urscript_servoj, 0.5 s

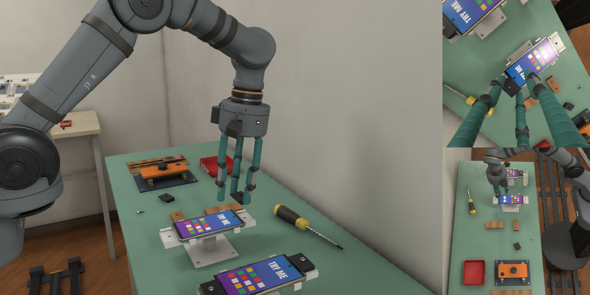R joints 39 -42 37 82 -23 82 -110, 560 -73 981, -15 0 -99, -99 0 15, 47. Torso joints 769. Base. Camera 241 -630 1307, 44 84 -33, 88 -47 -2
servoj([0.6734, -0.7299, 0.6404, 1.4354, -0.3999, 1.4363, -1.9283])
rq_move(161)
set_torso([0.769])
set_base([0.000, 0.000, 0.0000])

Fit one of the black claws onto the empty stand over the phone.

servoj([0.6693, -0.7236, 0.7240, 1.4244, -0.3455, 1.3258, -1.8207])
rq_move(172)
set_base([0.000, 0.000, -0.0001])
